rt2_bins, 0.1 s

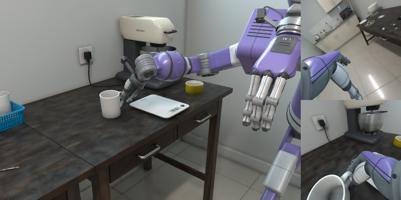R 230 -705 63, 38 -47 -80, -88 -45 -15, 0, tips 15 41 123, 24 52 124, 4 56 126, -13 50 122. L 483 -47 279, 0 0 -100, -100 0 0, 96, tips 15 12 123, 21 -106 124, 4 -106 125, -13 -107 122. Camera 971 103 489, -70 -61 -37, -66 75 -1

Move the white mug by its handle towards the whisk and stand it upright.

0 128 128 132 128 128 128 255 128 128 128 128 128 128 128 128 128 128 128 128 128 128 128 128 128 128 0 128 128 128 128 128 128 128 128 128 128 128 128
